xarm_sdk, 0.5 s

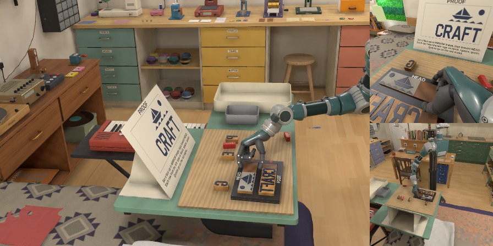R 364 -451 901, 38 37 -85, 69 -72 -1, 37, tips 15 11 125, 15 83 126, 6 44 74, -10 41 65, -21 39 59. Base. Camera 1283 646 1762, -46 -78 -43, -84 54 -6
arm.set_servo_cartesian([364.5, -450.6, 900.8, -179.3, -32.2, 43.5])
arm.set_gripper_position(327)
arm.move_thumb(15.2, 11.1, 124.6)
arm.move_index(14.9, 82.5, 125.7)
arm.move_middle(6.4, 43.5, 74.0)
arm.move_ring(-9.9, 40.6, 65.2)
arm.move_little(-21.5, 39.4, 58.8)
base.move(0.0, 0.0, 0.0)

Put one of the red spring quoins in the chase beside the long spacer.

arm.set_servo_cartesian([360.5, -463.5, 926.9, -179.2, -32.2, 44.1])
arm.set_gripper_position(364)
arm.move_thumb(15.2, 8.1, 124.6)
arm.move_index(14.9, 85.5, 125.7)
arm.move_middle(6.4, 43.6, 74.1)
arm.move_ring(-9.9, 40.6, 65.1)
arm.move_little(-21.2, 39.4, 58.8)
base.move(-0.1, 0.0, 0.0)
